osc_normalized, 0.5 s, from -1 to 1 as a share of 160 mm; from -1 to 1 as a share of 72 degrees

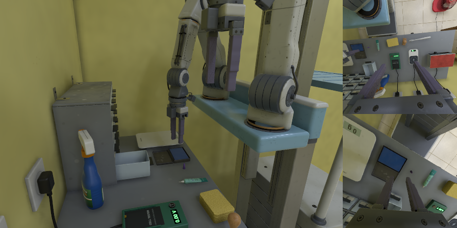R 507 -29 112, 0 -1 -100, -40 92 -1, 34. L 516 307 393, 0 0 -100, 0 100 0, 80. Camera 719 700 461, -24 -92 -31, -97 25 1

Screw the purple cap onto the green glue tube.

[-0.067, 0.190, -0.220, 0.000, -0.002, 0.053, 0.15, 0.000, 0.000, 0.000, 0.000, 0.000, 0.000, -1.00]
